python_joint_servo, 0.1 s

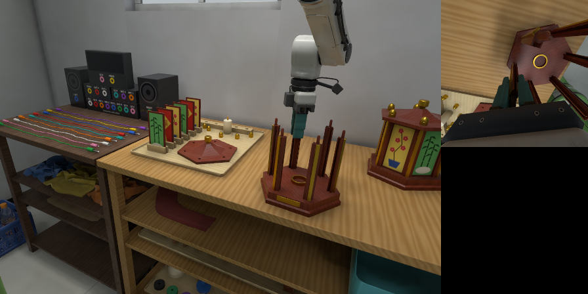R joints 91 90 -124 83 -85 56 54, 631 -393 151, 0 0 -100, -89 -45 0, 18. Torso joints 533. Base. Camera -140 -537 415, 82 42 -39, 46 -89 3
arm.servo_j([1.589, 1.573, -2.162, 1.444, -1.487, 0.985, 0.934])
arm.gripper.move(0.018)
torso.move(0.533)
base.move(0.000, 0.000, 0.000)

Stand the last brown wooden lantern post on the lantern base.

arm.servo_j([1.588, 1.571, -2.163, 1.441, -1.488, 0.984, 0.933])
arm.gripper.move(0.034)
